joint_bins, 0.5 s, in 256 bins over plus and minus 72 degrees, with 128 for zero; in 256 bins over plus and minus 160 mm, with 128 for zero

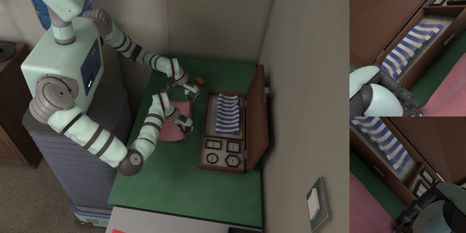R joints 52 24 -67 104 50 -110 120, 448 -13 51, 0 0 -100, 100 -7 0, 0, tips 13 26 104, 18 37 104, 4 38 105. L joints 20 33 -27 115 42 -94 66, 461 188 49, 0 0 -100, -100 7 0, 0, tips 13 -27 104, 17 -37 104, 4 -34 103. Torso joints 270. Base. Camera 510 -791 1025, -9 66 -75, 99 12 -2

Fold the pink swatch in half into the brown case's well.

138 126 137 136 139 112 133 0 128 128 128 128 128 128 128 128 128 134 134 141 140 144 116 132 0 128 128 128 128 128 128 128 128 128 128 128 128 128
